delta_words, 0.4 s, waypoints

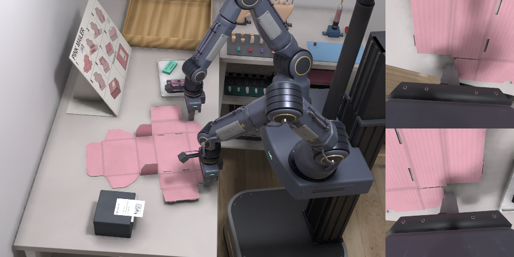R 68 1381 1444, 0 100 0, -15 0 99, 0. L 120 1381 1132, 0 100 -1, -16 1 99, 0. Base. Camera 1393, 4 71 71, 100 -5 0

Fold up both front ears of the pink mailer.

R right 2 up 22 near 14 tipaway 0 open 1 L left 2 up 22 away 12 tipaway 0 B500500500
